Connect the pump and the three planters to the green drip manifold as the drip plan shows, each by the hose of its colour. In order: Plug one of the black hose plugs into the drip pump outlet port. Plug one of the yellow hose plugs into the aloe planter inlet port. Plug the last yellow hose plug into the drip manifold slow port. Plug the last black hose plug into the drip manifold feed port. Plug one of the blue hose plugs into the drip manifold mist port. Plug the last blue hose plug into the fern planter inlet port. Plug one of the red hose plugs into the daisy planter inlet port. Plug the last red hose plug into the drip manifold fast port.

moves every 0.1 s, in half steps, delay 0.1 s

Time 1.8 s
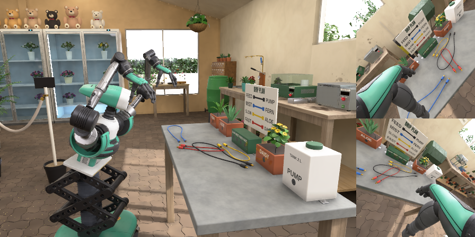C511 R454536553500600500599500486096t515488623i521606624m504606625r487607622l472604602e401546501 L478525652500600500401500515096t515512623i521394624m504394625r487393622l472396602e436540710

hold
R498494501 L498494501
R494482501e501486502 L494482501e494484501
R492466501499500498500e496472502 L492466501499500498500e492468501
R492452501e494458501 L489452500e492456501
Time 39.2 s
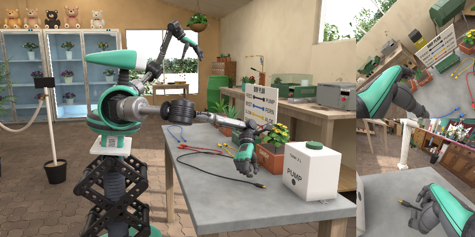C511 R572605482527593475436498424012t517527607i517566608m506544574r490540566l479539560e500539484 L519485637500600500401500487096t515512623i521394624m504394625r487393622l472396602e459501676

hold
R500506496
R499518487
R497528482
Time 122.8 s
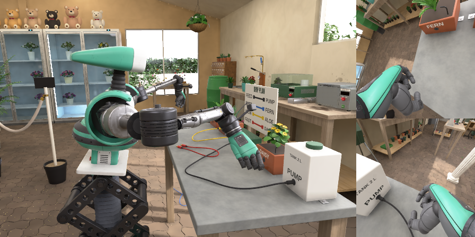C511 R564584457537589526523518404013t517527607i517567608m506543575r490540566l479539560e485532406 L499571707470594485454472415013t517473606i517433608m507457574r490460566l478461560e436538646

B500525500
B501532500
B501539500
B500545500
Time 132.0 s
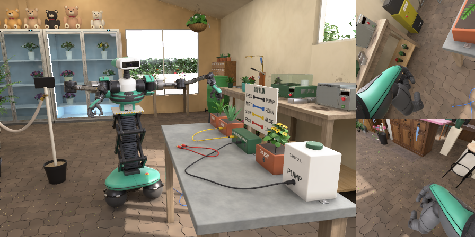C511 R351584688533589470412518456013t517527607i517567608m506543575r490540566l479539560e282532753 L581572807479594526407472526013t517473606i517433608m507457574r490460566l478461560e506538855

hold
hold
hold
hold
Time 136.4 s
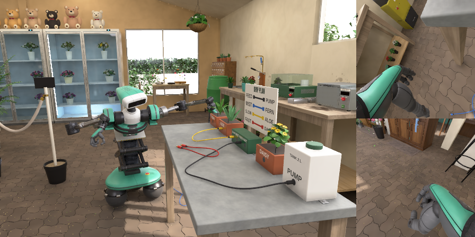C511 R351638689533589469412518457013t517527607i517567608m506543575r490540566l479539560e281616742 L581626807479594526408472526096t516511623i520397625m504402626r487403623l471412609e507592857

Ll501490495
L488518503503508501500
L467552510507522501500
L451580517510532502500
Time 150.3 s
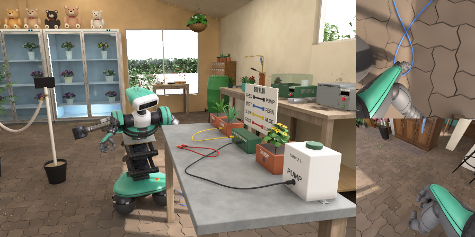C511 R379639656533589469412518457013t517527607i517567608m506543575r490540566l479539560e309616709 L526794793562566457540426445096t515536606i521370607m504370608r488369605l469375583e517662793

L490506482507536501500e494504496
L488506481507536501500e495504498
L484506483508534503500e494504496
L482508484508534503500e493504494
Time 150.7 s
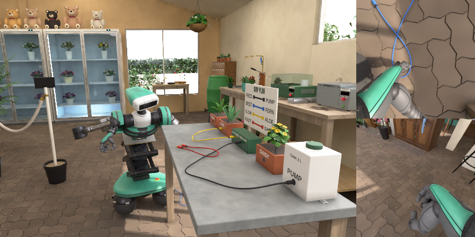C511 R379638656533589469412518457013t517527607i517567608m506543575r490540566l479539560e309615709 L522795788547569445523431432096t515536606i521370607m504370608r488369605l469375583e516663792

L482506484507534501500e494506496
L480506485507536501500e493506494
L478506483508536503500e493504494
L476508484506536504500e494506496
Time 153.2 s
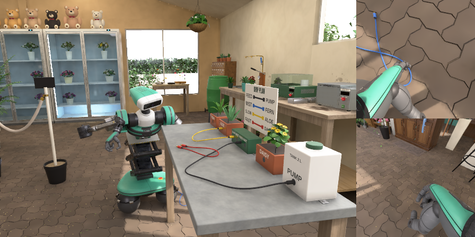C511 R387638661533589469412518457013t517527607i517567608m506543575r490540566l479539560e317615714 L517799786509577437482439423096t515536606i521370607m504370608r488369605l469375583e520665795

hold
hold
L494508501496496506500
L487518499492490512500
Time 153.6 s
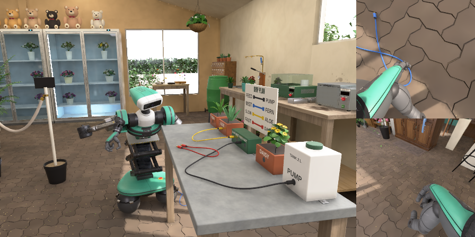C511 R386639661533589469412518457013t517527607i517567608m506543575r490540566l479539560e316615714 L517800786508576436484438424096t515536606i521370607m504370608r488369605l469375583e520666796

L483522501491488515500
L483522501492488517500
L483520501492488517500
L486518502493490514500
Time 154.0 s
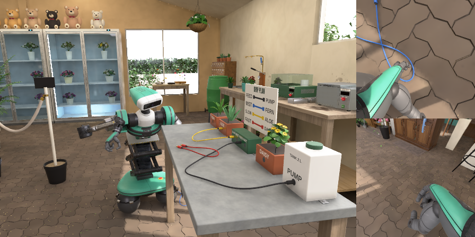C511 R386639661533589469412518457013t517527607i517567608m506543575r490540566l479539560e316615714 L513804786506573432498432427096t515536606i521370607m504370608r488369605l469375583e514669801

L492512501495494509500
L496504502
hold
hold
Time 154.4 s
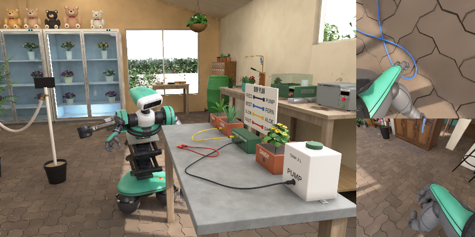C511 R386639661533589469412518457013t517527607i517567608m506543575r490540566l479539560e316615714 L512806786505572431503430428096t515536606i521370607m504370608r488369605l469375583e512671804

L499508492
L496516486
L494518487
L498514494
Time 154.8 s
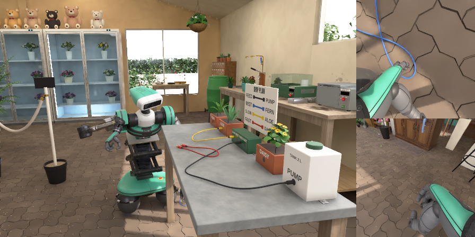C511 R386639661533589469412518457013t517527607i517567608m506543575r490540566l479539560e316615714 L511809784505572430503430428096t515536606i521370607m504370608r488369605l469375583e507673803

L500512500
L500510500
L498508501
L499506503
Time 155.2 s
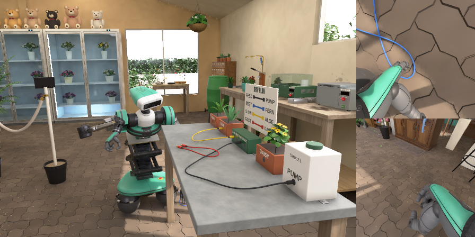C511 R386639661533589469412518457013t517527607i517567608m506543575r490540566l479539560e316615714 L511811784505572431503430428096t515536606i521370607m504370608r488369605l469375583e501675804

L500504504
hold
L500500500500500500500
hold
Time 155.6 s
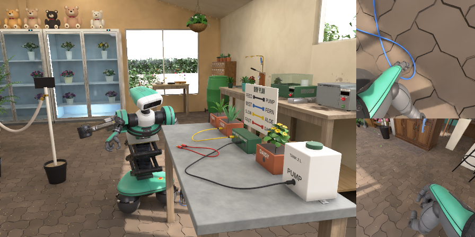C511 R386639661533589469412518457013t517527607i517567608m506543575r490540566l479539560e316615714 L511811784505572431503431428096t515536606i521370607m504370608r488369605l469375583e498676805

hold
L498502496
L497504493499500498500
L498504490
L496504495e475508491
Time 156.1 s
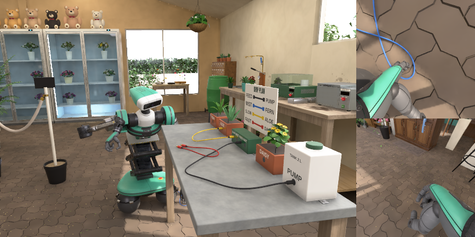C511 R386639661533589469412518457013t517527607i517567608m506543575r490540566l479539560e316615714 L511812784505572431502431428096t515536606i521370607m504370607r488369605l469375583e495677803

L497502497e481506497
L495500498m501498502e494502507
Lr500498498e505498517
Li500497498m501495500
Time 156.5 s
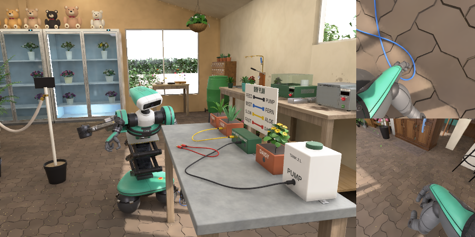C511 R386639661533589469412518457013t517527607i517567608m506543575r490540566l479539560e316615714 L511812784505574433502433426096t515536606i521373609m503373609r487372606l469375583e492678799

L495498493493500499500i501496498m502494500r500496497
Li501495497
Li501494496m502492499
L494496492
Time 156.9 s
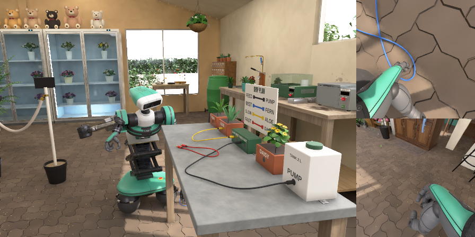C511 R386639661533589469412518457013t517527607i517567608m506543575r490540566l479539560e316615714 L512813784505575434503434425096t515536606i521373609m503373609r487369604l469375583e491678798

L497494482488502498500i501493495m502491498
L496490480488504498500m503491498e545488544
L492490477487504499500i501494496m503491499e546488541
L488492477i501499500r500501501
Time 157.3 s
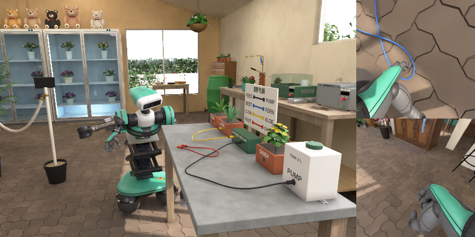C511 R386639661533589469412518457013t517527607i517567608m506543575r490540566l479539560e316615714 L512812782504575434502434425096t515536606i521367605m500367605r487368603l469375583e494677799

L487492469486502497500i500503502m506496503
L486492462i500504503m507498504
L501502502500500500500m508502508
L510502518501500497500m500511515
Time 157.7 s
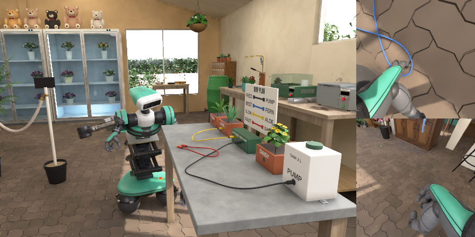C511 R386639661533589469412518456013t517527607i517567608m506543575r490540566l479539560e317615714 L508812774501574433505433426096t515536606i522369606m517346587r487369604l469375583e489678791

Li499502501m488521524
Lm483522523
Lm481528526
Li494502501m478532528
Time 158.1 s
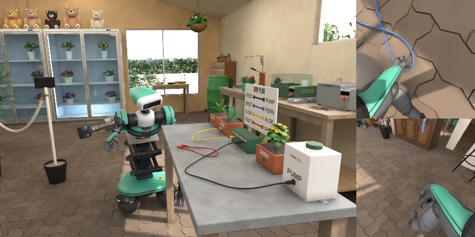C511 R386639661533589469412518457013t517527607i517567608m506543575r490540566l479539560e317615714 L501813772493578437502437422096t515536606i523370607m526348589r488369604l469375583e486678790

L580492544487486484500i495501501m476536529
L579488538m474540529e601482552
L577482554i500500501m473543530e625474549
R504498500 L499502513502506499500i500502502m474544529r500502502e487502499
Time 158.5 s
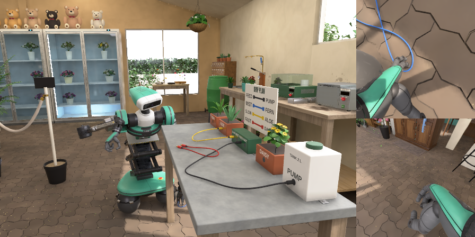C511 R386639661533589469412518457013t517527607i517567608m506543575r490540566l479539560e316615714 L501813771497578438507438422096t515536606i519370607m521353593r487368604l469375583e491678790

L497502499498512501500i502500500m475541524r500501501e459506496
Lm487526509
Lm500493497
Lm506481493
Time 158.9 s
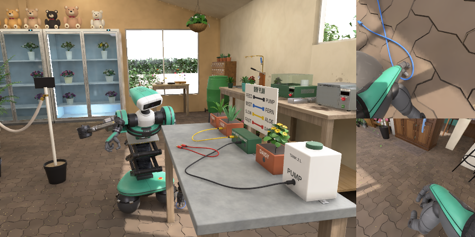C511 R386639661533589469412518457013t517527607i517567608m506543575r490540566l479539560e316616714 L501813771493579439502439421096t515536606i521371607m496390616r486369605l469375583e484679788

Lm507480492r502500500
hold
R500502500 L494500496m502495497e519498505
L493500494500500504500i501499499e528496505
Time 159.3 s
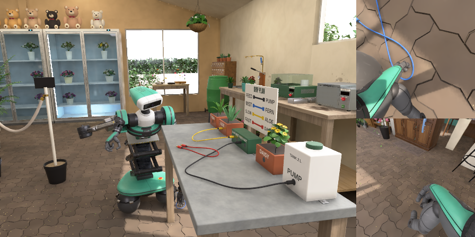C511 R386639661533589469412518457013t517527607i517567608m506543575r490540566l479539560e316615714 L502813771494578438502438422096t515536606i521371607m503372609r487369605l469375583e486678789

L494498492m501497499e535494507
L497496493501498506500m501499500e541494509
L499494494502498504500e544492507
L502490495503498503500e547490508
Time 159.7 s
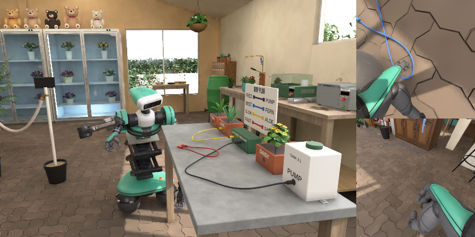C511 R386639661533589469412518457013t517527607i517567608m506543575r490540566l479539560e316615714 L501813769492579439505439421096t515536606i522370606m504369608r487369605l469375583e494677790

L501488497e547488508
L504486498503500501500e547486508
L502484499m499500500e544486507
L502484499500498500500e540484507
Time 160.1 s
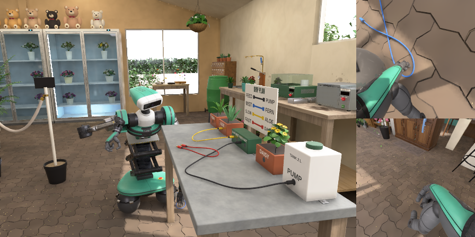C511 R386639661533589469412518457013t517527607i517567608m506543575r490540566l479539560e316615714 L501811768491580440506441420096t515536606i522370606m505369608r487369605l469375583e503674792

L501484502500496500500e535486507
L501486502e529488507
L501488502500498500500e522490506
L501492502e512492503
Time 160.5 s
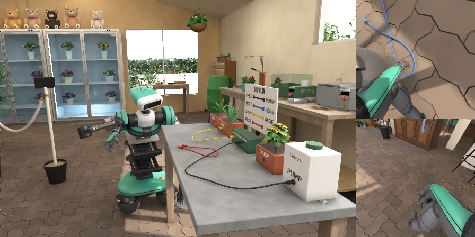C511 R386639661533589469412518457013t517527607i517567608m506543575r490540566l479539560e316615714 L502808768492580440507441420096t515536606i522370606m504369608r487369605l469375583e509672793

hold
L498498501
hold
hold
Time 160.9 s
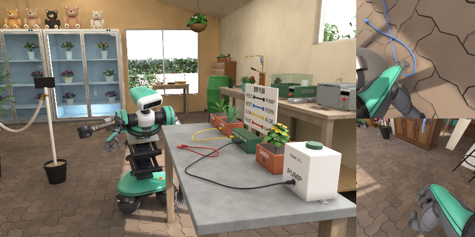C511 R386639661533589469412518457013t517527607i517567608m506543575r490540566l479539560e316615714 L502807769492580440507441420096t515536606i522370606m504369608r487369605l469375583e510671793

L497506497494500496500
L493514494490500491500
L488516497490502491500
L491516499492502491500
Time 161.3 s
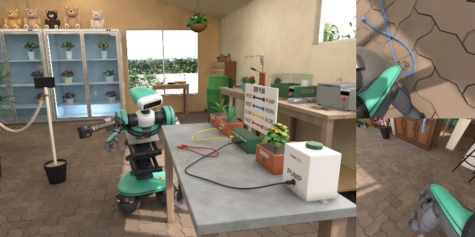C511 R386639661533589469412518457013t517527607i517567608m506543575r490540566l479539560e316615714 L501808768495577437505437423096t515536606i521370606m504369608r487369605l469375583e505674795

L492512501492502492500
L492510501493502494500
L494506502496502495500
L496506502
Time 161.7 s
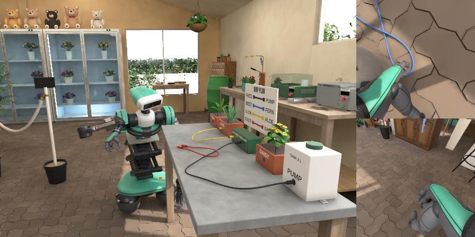C511 R386639661533589469412518457013t517527607i517567608m506543575r490540566l479539560e316615714 L499811767497574433501433426096t515536606i521370606m504369608r487369605l469375583e499676796

L498502501499500498500
hold
hold
hold
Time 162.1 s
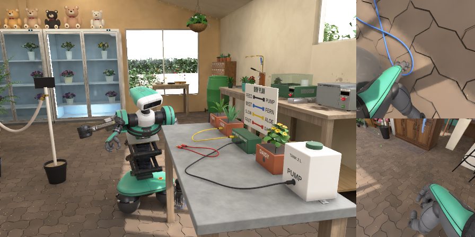C511 R386639661533589469412518457013t517527607i517567608m506543575r490540566l479539560e316615714 L499811768498574432500432426096t515536606i521370606m504369608r487369605l469375583e498677797

L501500497
L499500494497500499500
L500500489496500500500
L497500488
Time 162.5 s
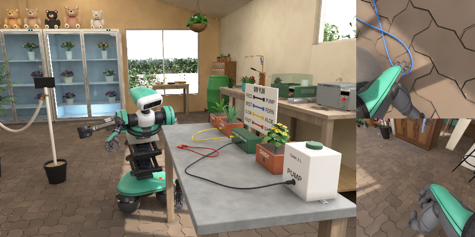C511 R386639661533589469412518457013t517527607i517567608m506543575r490540566l479539560e316615714 L499811766498572431500431428096t515536606i521370606m504369608r487369605l469375583e497677796

L497498484496500500500
L499498483496500500500t500498503i500503503m500503503r500504503l501502503
L500498485496500500500t500496505i500506505m500505504r500506505l501504505
L500498485496500500500m500505505l501504505
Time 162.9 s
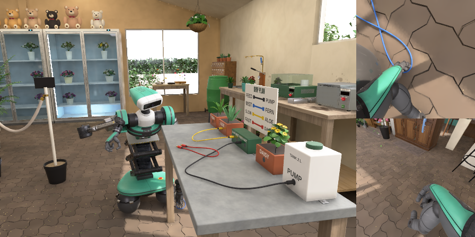C511 R386639661533589469412518457013t517527607i517567608m506543575r490540566l479539560e316615714 L499811763498571429499429429096t515534609i521371608m504372610r488373608l470377586e496677795

L500498489t500497503i500505504m500505504r500505504l501504505
L500498496t500497502i500504504m500505504r500505504l501505505
Lt500497502i500504503m500506504r500505504l501505504
Lt500497502i500505504m500505504r500505504l501504504
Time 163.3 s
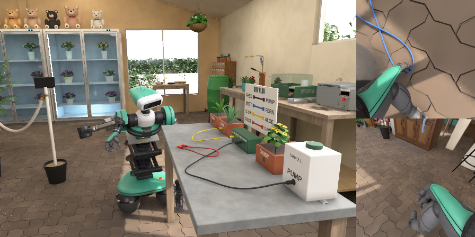C511 R386639661533589469412518457013t517527607i517567608m506543575r490540566l479539560e316615714 L499811762498570428500428430096t515530612i521377613m504379616r488379613l471384593e496677795

Lt500497502i500506504m500505504r500505504l500503503
Lt500497502i500505504m500505504r500506504l500503503
Lt500497502i500506503m500506503r500506504l500505504
Lt500496502i500506503m500506503r500507504l500505504
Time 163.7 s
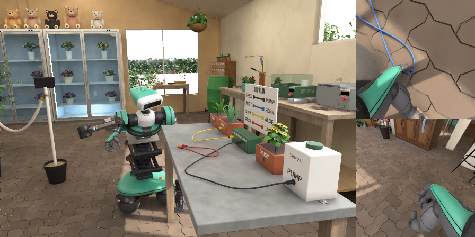C511 R386639661533589469412518457013t517527607i517567608m506543575r490540566l479539560e316615714 L499811762499570428499428430096t515525615i521384618m504385621r488385618l472388597e496677795

Lt500496502i500505503m500506503r500507503
Lt500496503i500502502m500505503r500507503l500505503
Lt500496502i500503502m500505502r500506502l501507505
Lt500496503i500504503m500505502r500504501l500505503
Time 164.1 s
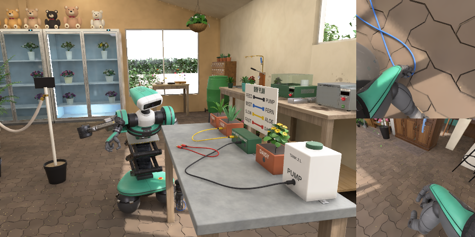C511 R386639661533589469412518457013t517527607i517567608m506543575r490540566l479539560e316615714 L499811762498570428499428430096t515519619i521389621m504393625r488395622l472396602e496677795

Lt500496502i500505503m500505501r500505500l500502501
Lt500495503i500506503m500505500r500505500
Lt500494503i500507503m500505500r500505500
Lm500505500r500505500
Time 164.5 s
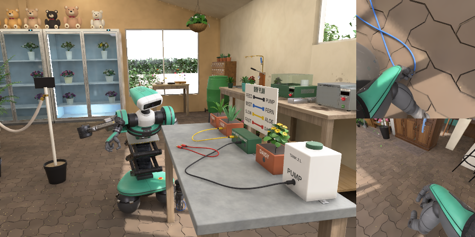C511 R386639661533589469412518457013t517527607i517567608m506543575r490540566l479539560e316615714 L499811762499570428499428430096t515514622i521397625m504400625r488401622l472397603e496677795

Lt500494502i500504501m500505500r500505500
Li500505500m500505500r499505500
Lt500497501m500505500r499505500
Lt500495501i500504500m500505500r500505500l500496498
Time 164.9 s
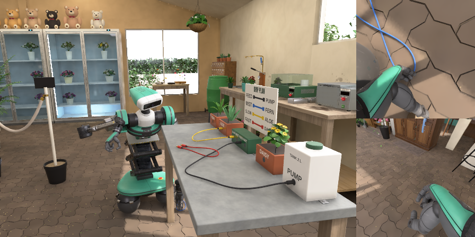C511 R386639661533589469412518457013t517527607i517567608m506543575r490540566l479539560e316615714 L499811762499570428499428430089t515509624i521403625m504406625r487408622l472397603e496677795

Lt500494500i500504500m500505500r500505500
Lt500495500i500505500m500505500r500505500l500497498
Lt500496500i500504500m500505500r500505500
Lt500495500i500504500m500505500r500505500
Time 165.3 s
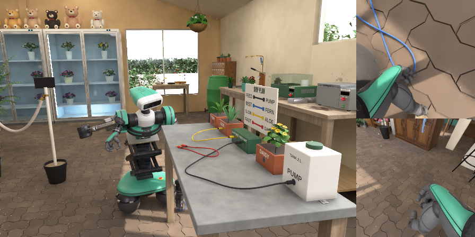C511 R386639661533589469412518457013t517527607i517567608m506543575r490540566l479539560e316615714 L499811762499570428499428430077t515502624i521408626m504412625r487413622l472395602e496677795

Li500504500m500505500r500505500
Lt500496500i500504500m500505500r500505500
Lt500496500i500504500m500505500r500505500
Lt500496500i500504500m500505500r500505500
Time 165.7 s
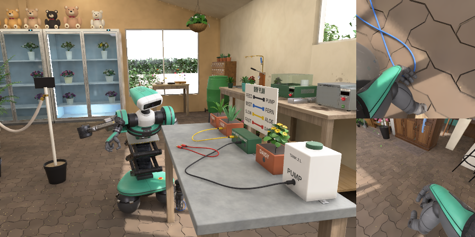C511 R386639661533589469412518457013t517527607i517567608m506543575r490540566l479539560e316615714 L499811762499570428499428430064t515496625i521414626m504419625r488421622l472396602e496677795

Lt500496500i500504500m500505500r500505500
Lt500496500i500504500m500505500r500505500
Lt500496500i500504500m500505500r500505500
Lt500496500i500505500m500505500r500505500
